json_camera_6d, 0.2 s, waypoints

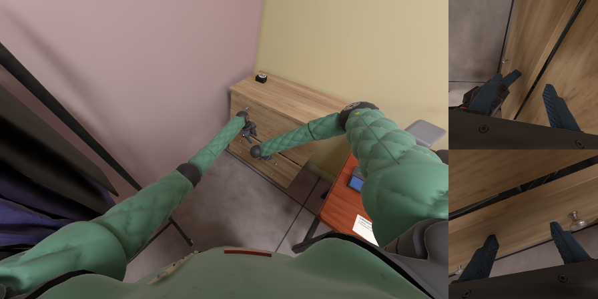R 315 40 1111, 53 12 84, 62 62 -49, 73. L 206 -80 1066, 46 55 70, 58 -78 23, 58. Camera 1244, 0 -63 -77
{"right": {"position": [0.315, 0.040, 1.111], "rotation": [0.575, -0.778, -0.253, 0.620, 0.616, -0.487], "gripper": 0.073}, "left": {"position": [0.206, -0.080, 1.066], "rotation": [-0.673, -0.301, 0.676, 0.582, -0.779, 0.233], "gripper": 0.058}}

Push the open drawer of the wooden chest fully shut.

{"right": {"position": [0.325, 0.032, 1.116], "rotation": [0.576, -0.774, -0.261, 0.616, 0.622, -0.484], "gripper": 0.073}, "left": {"position": [0.205, -0.080, 1.066], "rotation": [-0.673, -0.300, 0.676, 0.582, -0.779, 0.233], "gripper": 0.058}}
